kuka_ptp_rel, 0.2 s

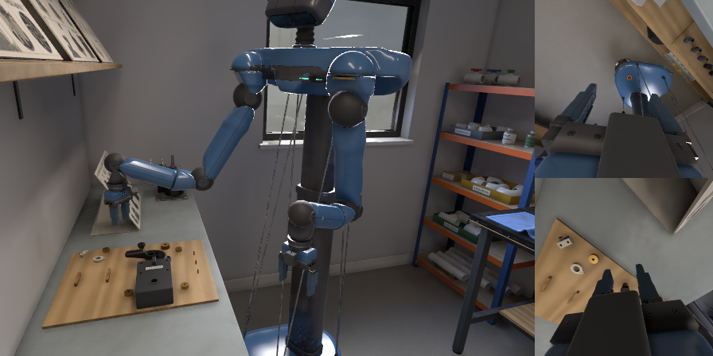R joints 31 23 87 0 -110 37, 499 -467 971, 0 0 -100, -93 -38 0, 43. L joints 5 -20 131 0 -110 -5, 300 234 939, 0 0 -100, 0 -100 0, 94. Torso joints 774. Base. Camera 1028 761 1541, -71 -64 -30, -68 73 4

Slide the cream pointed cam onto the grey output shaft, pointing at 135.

R: PTP_REL {A1 -4.35, A2 3.91, A3 -9.00, A4 -0.25, A5 4.85, A6 -6.41}
L: PTP_REL {A1 -0.05, A2 0.04, A3 -0.04, A4 -0.01, A5 -0.02, A6 0.05}
